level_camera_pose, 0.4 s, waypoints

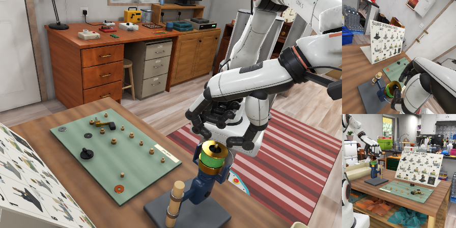R 144 296 383, 0 100 1, -94 0 35, 15, tips 24 41 155, 24 92 157, 9 62 105, -14 57 94, -31 56 84. Base. Camera 520, 8 53 84, 99 -15 0
R536574346500600501406500535015t500500500i500500500m500500500r500500500l500500500 B500500500

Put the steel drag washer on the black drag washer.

R524571353500600501405500532015
